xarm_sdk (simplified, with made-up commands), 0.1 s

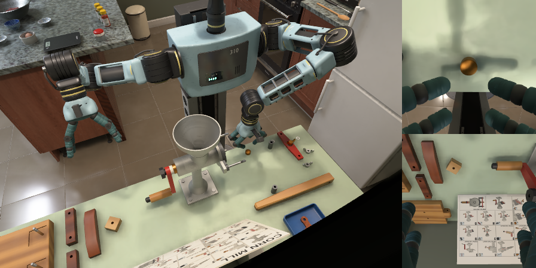R 300 -489 292, 50 0 -87, 0 100 0, 112, tips 19 -66 131, 19 66 131, -19 66 131, -19 -66 131. L 306 14 39, 1 0 -100, 0 -100 0, 33, tips 19 24 109, 19 -24 109, -19 -24 109, -19 24 109. Base. Camera 835 -348 832, -62 21 -76, 37 93 -5
right.set_servo_cartesian([300.0, -489.5, 292.0, -179.8, 29.9, -179.8])
right.set_gripper_position(850)
right.move_thumb(18.6, -65.9, 131.1)
right.move_index(18.6, 65.8, 131.2)
right.move_middle(-18.6, 65.8, 131.2)
right.move_ring(-18.6, -65.8, 131.2)
left.set_servo_cartesian([306.4, 14.2, 39.3, -180.0, -0.4, -0.3])
left.set_gripper_position(248)
left.move_thumb(18.6, 24.4, 108.8)
left.move_index(18.6, -24.4, 109.0)
left.move_middle(-18.6, -24.5, 109.2)
left.move_ring(-18.6, 24.1, 108.9)
base.move(0.0, 0.0, 0.0)

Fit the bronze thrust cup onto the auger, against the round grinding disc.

right.set_servo_cartesian([300.1, -489.4, 292.0, -179.9, 29.9, -179.8])
right.move_thumb(18.6, -65.8, 131.2)
right.move_index(18.6, 65.7, 131.2)
right.move_middle(-18.6, 65.7, 131.2)
right.move_ring(-18.6, -65.7, 131.2)
left.set_servo_cartesian([306.5, 14.4, 18.9, -180.0, -0.3, -0.3])
left.set_gripper_position(252)
left.move_thumb(18.6, 25.0, 109.2)
left.move_index(18.6, -24.6, 108.7)
left.move_middle(-18.6, -24.6, 109.1)
left.move_ring(-18.6, 23.9, 109.5)
base.move(0.0, 0.1, 0.0)
